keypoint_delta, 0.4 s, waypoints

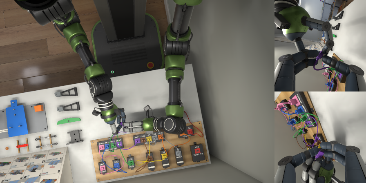R -65 1284 -52, 39 80 -47, 13 45 88, 4, tips 0 -11 129, 12 9 130, -12 12 131. L -59 1271 -55, -99 10 -7, 10 99 12, 8, tips 0 13 129, 12 -12 131, -12 -12 130. Base. Camera 1401, 0 100 8, 100 0 0

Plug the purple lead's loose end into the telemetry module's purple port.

R500500500501502504500497496t500504498i500499500m500495497 L500500500499492500500507502t500493500i500503500m500507500 B500501500
